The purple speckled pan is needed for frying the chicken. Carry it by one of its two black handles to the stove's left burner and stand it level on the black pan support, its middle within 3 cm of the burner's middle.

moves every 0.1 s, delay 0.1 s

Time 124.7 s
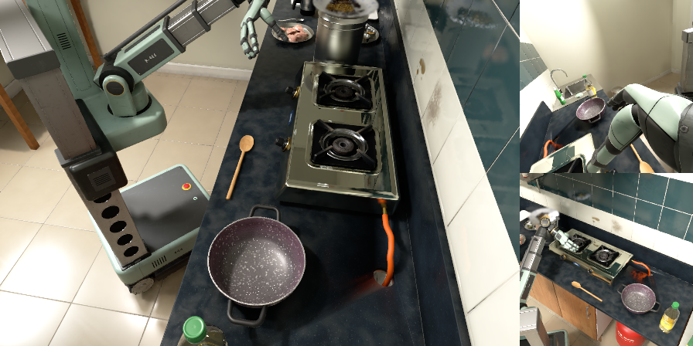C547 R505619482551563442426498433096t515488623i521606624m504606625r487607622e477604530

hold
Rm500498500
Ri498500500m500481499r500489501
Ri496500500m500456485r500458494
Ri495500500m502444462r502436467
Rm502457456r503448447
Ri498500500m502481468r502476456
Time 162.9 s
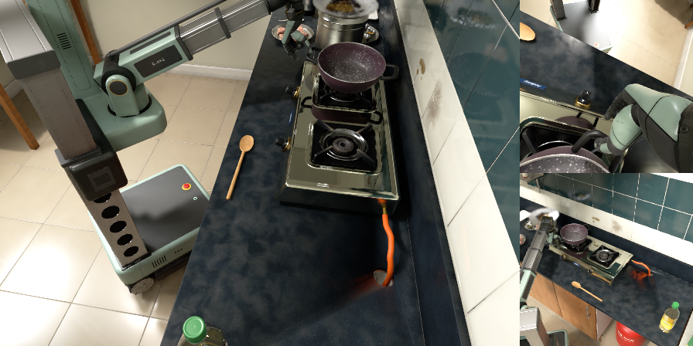C547 R540666548564574479435567536025t515519624i515574625m506543574r490540566e504618548

R513520496
R512517495t500504500i500497500
R511514494t500507499i500494499r500500499
R511513493t500501500i500499500r499500500
R510511493t500502500i500498500r499500500
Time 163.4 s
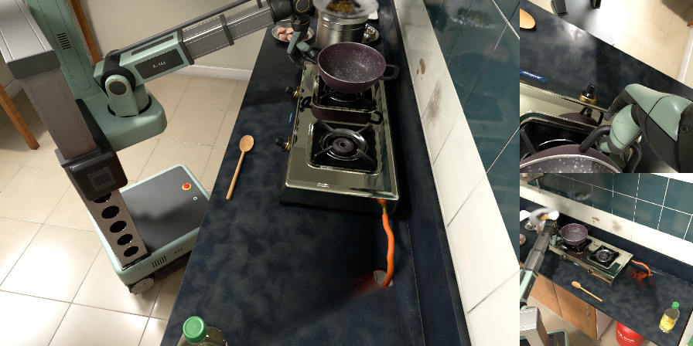C547 R545674546564574479435567536018t515524624i515570625m506543574r490540566e509625546

R510508494500500499500t500502501i500497501r500500501
R509506495
R507504496499500498500t500506500i500493500r501499501
Rt500499500i500492500
hold
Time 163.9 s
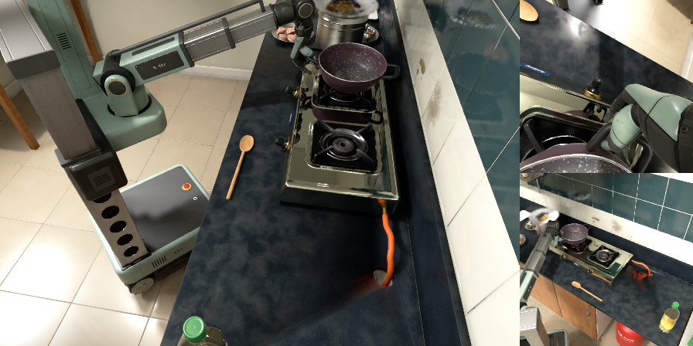C547 R548676544566572479436568535014t514524624i516563626m506543574r490541566e510627544

R502501499i500494500
Rt501507499i501495498r500499500
Rt502518496i502486494m500500498r500500498
R501500500500501499500t503528492i504478490m500500497r500500497
R501500500t504531488i505476487m500500497r500500497
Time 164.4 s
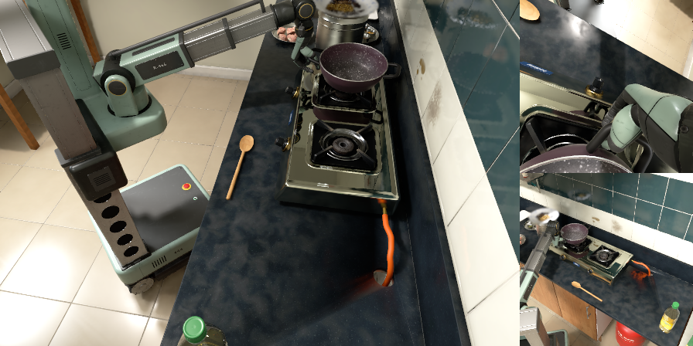C547 R549676544566572478436569535000t515536621i518546620m506543572r490543565e511627544

Rt503522491i503485491m500500497r500500497
Rt502515495i501491496m500500497r500500497
Rt503509498i501496499m500500497r500500497
Rt502504499i500501501m500500497r500500497
R500500500500500499500t501502500i498501501m500500497r500500497
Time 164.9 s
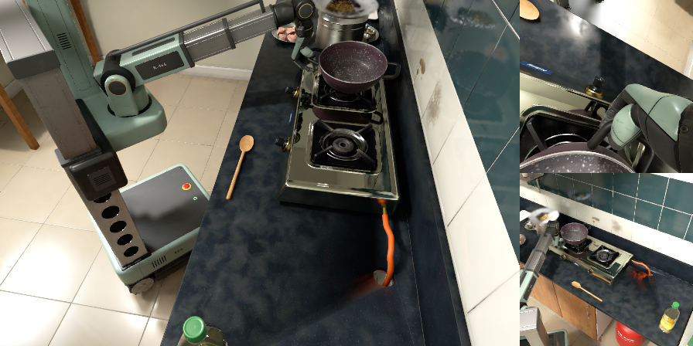C547 R549676544566572478437569536000t514537622i519547622m506543567r490543560e511627544

Rt501499501i499503502m500500497
Rt501498501i499503502m500500497r500500498
Rt502505499i501497499m500501498r500499498
Rt503518493i503485492m500501500r500499499
Rt503524490i504479488m500501500r500499499
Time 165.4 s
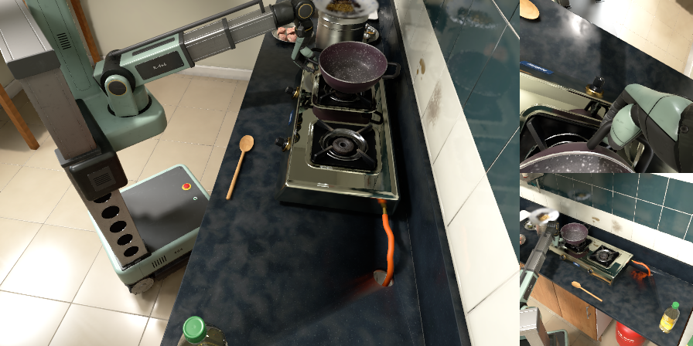C547 R549676544566571478437569535000t515537622i518546622m506544565r490543558e510627544

Rt502518493i503486493m500501498r500500498
Rt502509497i502495498
Rr500500498
Rt502508497i502496498
Rt502507497r500499498
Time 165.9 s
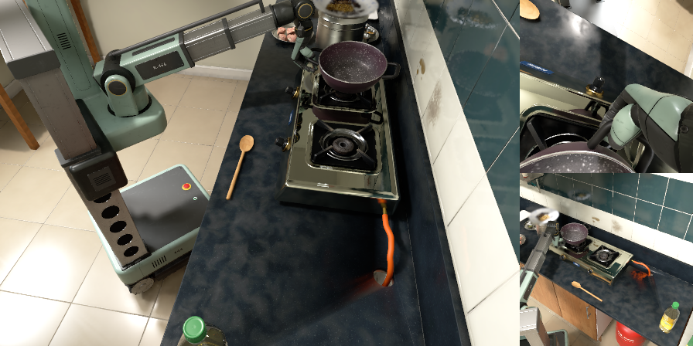C547 R549676544566571478437569535000t514537622i520547622m506545562r490544557e510627545

hold
R501500500500500499500t501506498i499496498
Rt501508497i500495497
R501499500500500498500
R501499500500501497500
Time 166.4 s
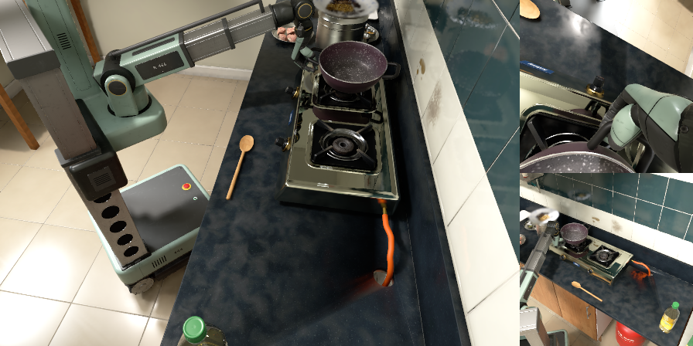C547 R549676544567570478438570535000t514537621i520547622m506545562r490544556e510627545

R502499499498501495500t501507497i500496498
R502498499496501493500t501508497i500495498
R504497498493501490500t501507497
R504496497491501488500t501504499i499499499
R504495496489501486500t501502500i499500500
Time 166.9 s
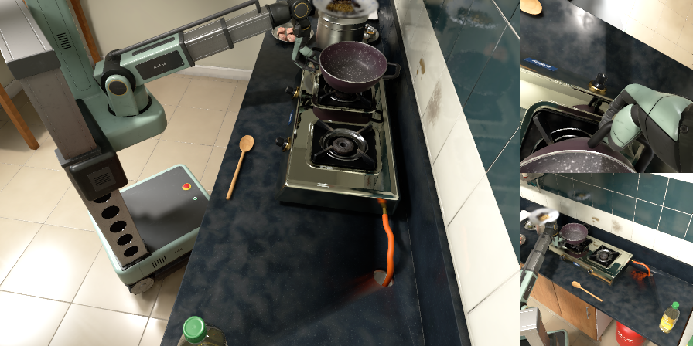C547 R550675543575560471447580529000t514537621i520547622m506545562r490544555e506629547

R504495496489501485500
R504494497489501486500t501500500i499501501
R504494497489501486500t500499500i499502501
R503493497489501487500t500497501i499502501
R503493497490503488500t501507497i502491495m500499502r500499502
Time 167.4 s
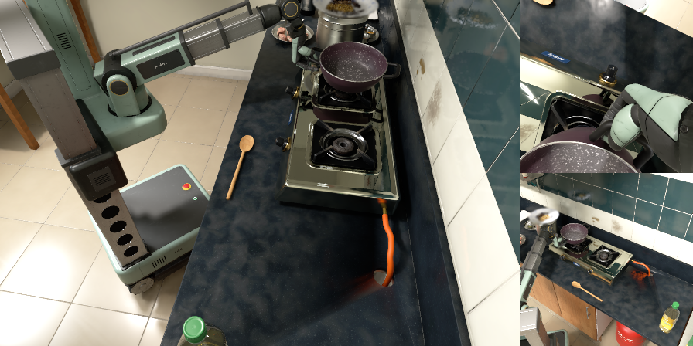C547 R552672541583541463463591517000t515539620i519551624m506545562r490543556e498633552

R501491496490506488500t502516493i504480488
R499490496490511488500t503517491i504478486m500500501r500500501
R496487497491515488500t502508497i501487493m500501498r500501498
R495484497491518489500t503499501i503495498
R493481497492520491500t503495502i503499500m500501497r500501498
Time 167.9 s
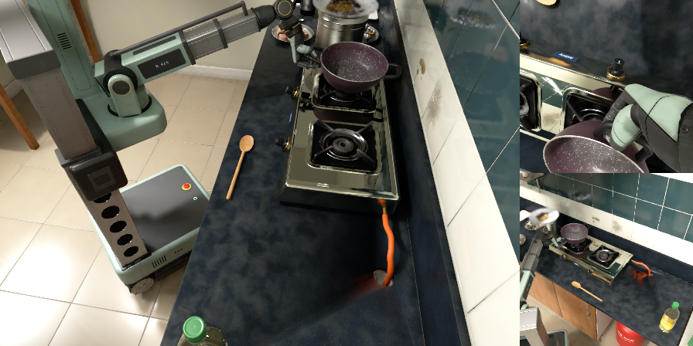C547 R551667539581522446479597508000t512544617i517550622m506545562r490544557e495635560

R493479497493522492500t503498501i504495498m500500499r500500498
R492478497493523492500t504508497i503483491m500500501r500499500
R492477497494523492500t505512496i503479488
R493478497494521493500i503479488
R494481498496519493500t507512497
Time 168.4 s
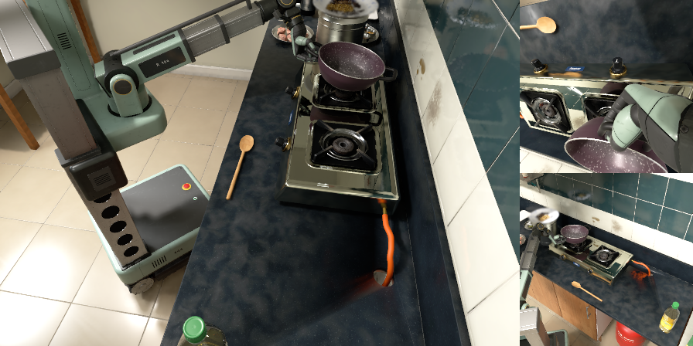C547 R547658536560509420490599503000t510545615i518548622m506546563r490546557e499633569

R495485499497516494500t508512498i505480489
R496489500498512495500t508513498i505479489
R497493500498507496500
Rt508513497i505478488r500498499
Rt508514496i505478487
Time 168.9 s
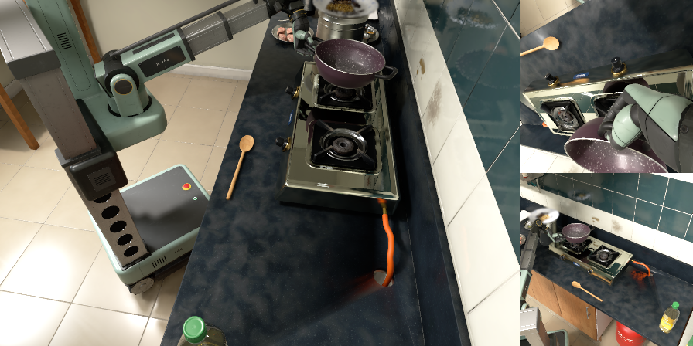C547 R545654536548505413493600502000t510546616i517548623m506546563r489546558e503631572

R500498500499500497500
hold
R500498500499500496500t509515497i505477487
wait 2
Rr500498499
R500498500498500497500t508513496i504478487
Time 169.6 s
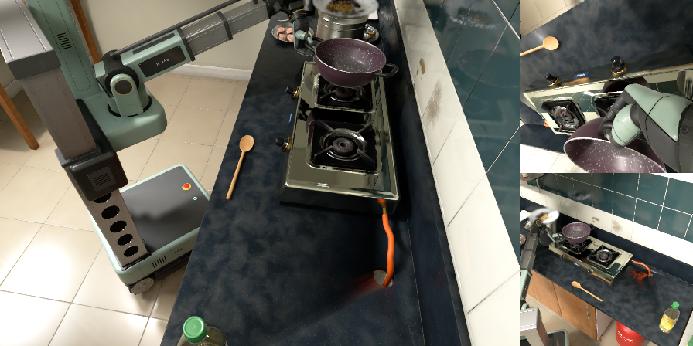C547 R545654536548504413494600502000t510546617i517549623m506546563r489547559e503631572

Rt508511497i504479488
R501501501t508511498i504480489
R502504502499500497500
R503509504
R503513505t508510498
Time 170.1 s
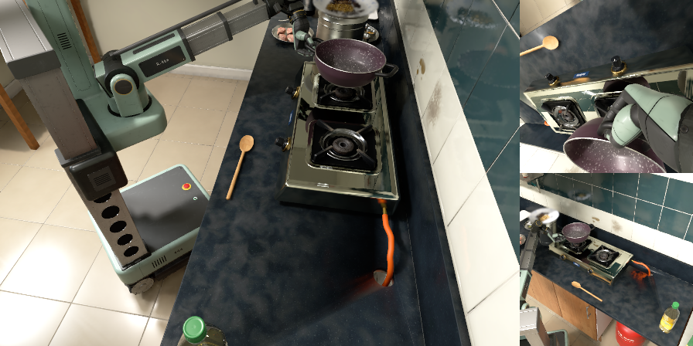C547 R546655536548504413495600501000t510546617i517549623m506546563r489547559e504632573

R503516505500500497500
R503518504
R502517503500499496500t508511498
R501516503
R500512501500499496500
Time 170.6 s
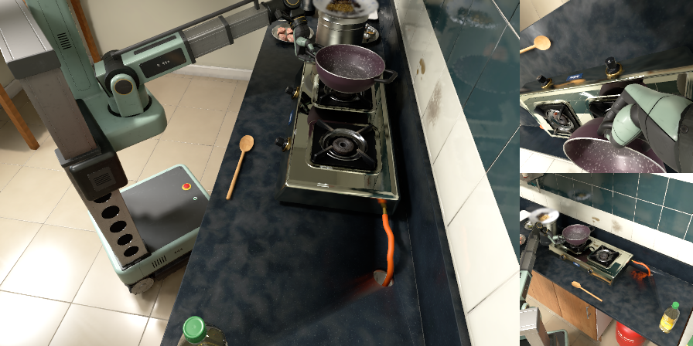C547 R547664538549504413496600502000t510546617i517549623m506546564r489547559e504639574

R499510500500499496500
R499508498
R498506498500499496500
R498503499
R499501499500500496500
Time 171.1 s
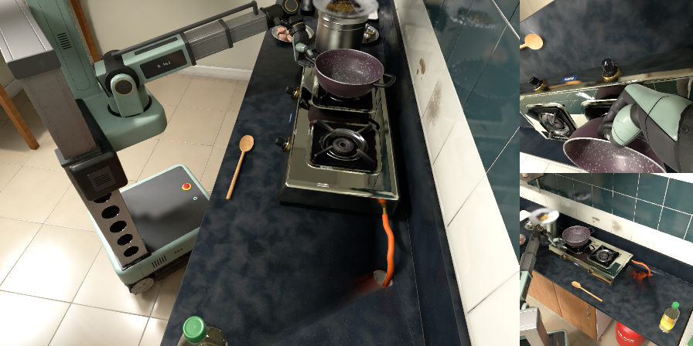C547 R547668538550504413498600503000t510546617i517549623m506546564r489547559e503642573

R500500500500500497500
hold
R500499500
hold
Rt508511498
hold
R500500500502500502500t504505499i502490495r500499499
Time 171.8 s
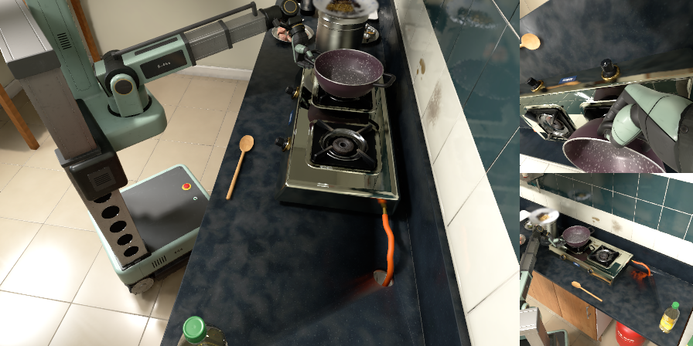C547 R547668538550504413498600504000t510546617i517549623m506546564r489547559e502643573

R499501501504500506500t500500499i500499500m500500499r500500499
R498502501507500510500t500499500i500501500m500500499
R497503502510500513500m500500501
R497504503512498515500m500500501
R497504503513496516500t502500501i500501500r500499500
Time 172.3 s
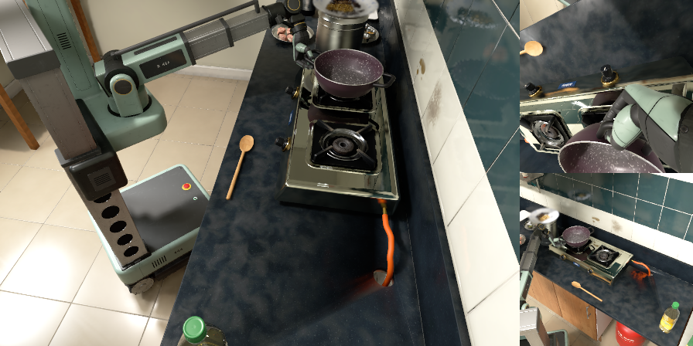C547 R546670538549520415484598514000t509543618i518550624m506547564r489547559e506638571

R498503504513493515500t502497501i499504500m500499501
R499503504514491513500t503490503i498510501m500499503r500498502
R500504504515488511500t503494503i499505501m500500502
R500504504516487510500t504490503i499509501m500500502r501498503
R500504504516486510500t502494502i499505500m500500501
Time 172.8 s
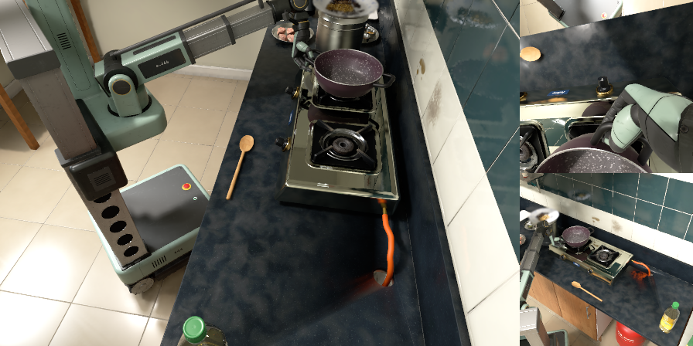C547 R546672540553546429463588530002t512534621i516558625m506546566r489544561e509631563

R500503504517486510500t502489502i499510500m500500502r501497503
R500503505518487510500t500495502i499504501m500500502
R500502505518488509500t501492502i500507501m500498504r500498502
R499502505516491508500t501494501m500498504
R498501504511494507500t501490501i500507500m500500503r500499502
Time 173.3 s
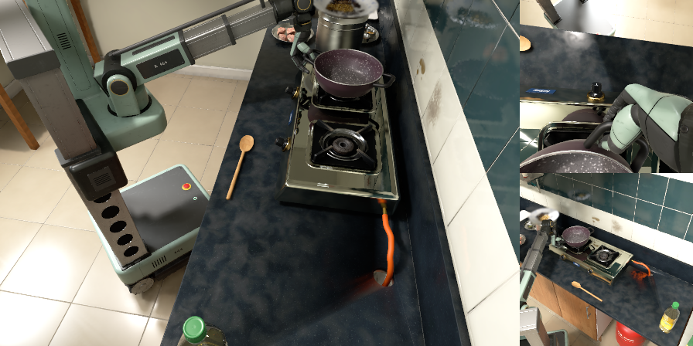C547 R545675544556570455445572543019t515522624i516569625m506544572r490541565e511627553

R497499504507497505500t501488500i500507500m500500502
R497496505504499504500t500490500i499506500m500500502
R496493506t500490500
R495491507m500499501
R494489508
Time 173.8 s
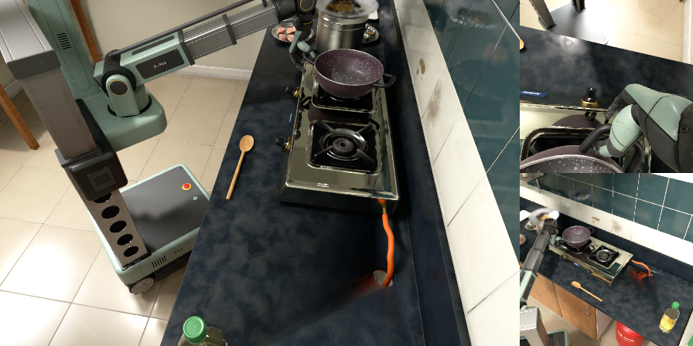C547 R544673546554574460441567545033t515512624i515575625m506544574r490540566e512624552

R493487508
R492484508t500503500
R491481509t500506500
R489478510t500507500
R486474511
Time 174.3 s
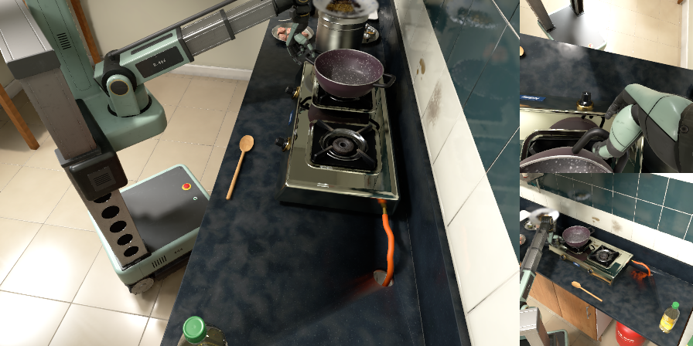C547 R540666550554574460441567545029t515515624i515575625m507543574r490540566e509619555

R482470513t499497500i500506500
R478466516t499492500i500510500
R474465519499500499500t500497500i500504500
R470466522498500498500t500496500i500503500
R467471524497500497500t500495500i500504500
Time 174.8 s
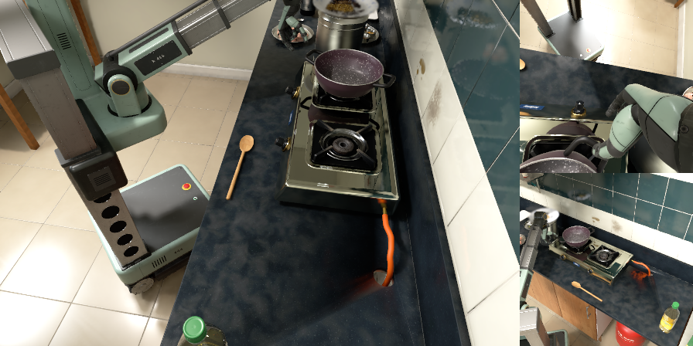C547 R531653556554573459442568545037t515511624i515582625m506543574r490540566e500608561

R467476525497500496500t500491500i500509500
R469482523497500496500t500489500i500511500
R474486519498500496500t500489500i500511500
R480490514498500497500t500489500i500510500
R487494510t501489499i501510499
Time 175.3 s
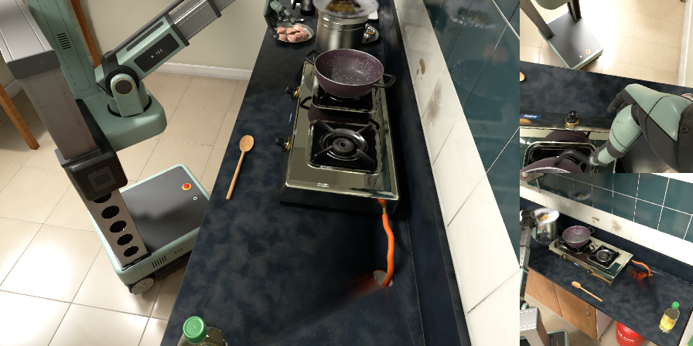C547 R518645566559568456446573542063t514493625i515599625m506543574r490540566e486602570

R492496506i501508498
hold
hold
hold
R501500500
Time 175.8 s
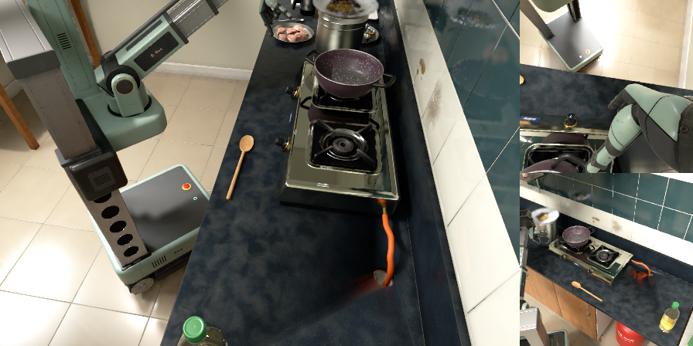C547 R517644567559568456446574541070t515488623i516603625m506543574r490540566e484602572

hold
hold
hold
hold
hold
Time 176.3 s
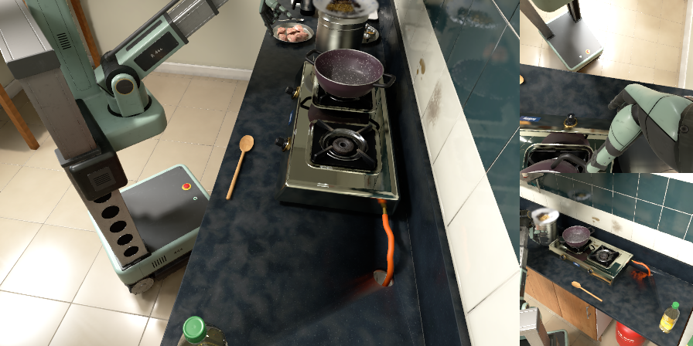C547 R517645567559568456446574541070t515488623i516603625m506543574r490540566e484602572

hold
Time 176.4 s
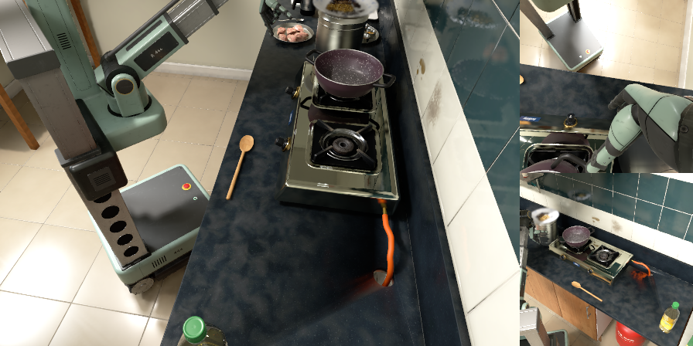C547 R517645567559568456446574541070t515488623i516603625m506543574r490540566e484602572

hold
hold
hold
hold
hold
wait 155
done
